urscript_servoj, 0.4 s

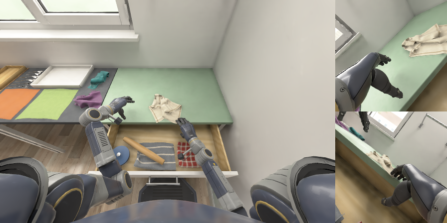R joints -22 -23 6 97 -55 7 56, 437 -77 780, 60 25 -76, 70 28 65, 80, tips 15 1 124, 21 96 125, 4 97 125, -13 93 122, -27 91 108. L joints -5 11 31 102 37 -73 -48, 517 243 871, 31 -14 -94, -87 36 -34, 96, tips 15 11 123, 21 -105 124, 4 -106 125, -13 -106 122, -28 -104 103. Torso joints 575. Base. Head 0 54. Camera 104 1 1426, 58 0 -81, 0 -100 0
servoj([-0.3885, -0.3954, 0.0975, 1.6867, -0.9539, 0.1139, 0.9695]) # right
rq_move(42) # right
set_thumb([0.015, 0.001, 0.124]) # right
set_index([0.021, 0.096, 0.125]) # right
set_middle([0.004, 0.097, 0.125]) # right
set_ring([-0.013, 0.093, 0.122]) # right
set_little([-0.027, 0.091, 0.108]) # right
servoj([-0.0903, 0.1930, 0.5478, 1.7846, 0.6405, -1.2715, -0.8449]) # left
rq_move(0) # left
set_thumb([0.015, 0.011, 0.123]) # left
set_index([0.021, -0.105, 0.124]) # left
set_middle([0.004, -0.106, 0.125]) # left
set_ring([-0.013, -0.106, 0.122]) # left
set_little([-0.028, -0.104, 0.103]) # left
set_torso([0.575])
set_base([0.000, 0.000, 0.0000])
set_head([-0.0002, 0.9484])

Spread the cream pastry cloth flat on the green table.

servoj([-0.3738, -0.3980, 0.0977, 1.6761, -0.9505, 0.1302, 0.9633]) # right
rq_move(86) # right
set_index([0.021, 0.087, 0.126]) # right
set_middle([0.004, 0.088, 0.125]) # right
set_ring([-0.013, 0.094, 0.122]) # right
set_little([-0.028, 0.094, 0.107]) # right
servoj([-0.0904, 0.1946, 0.5475, 1.7832, 0.6392, -1.2718, -0.8446]) # left
rq_move(1) # left
set_thumb([0.016, 0.011, 0.123]) # left
set_index([0.021, -0.104, 0.125]) # left
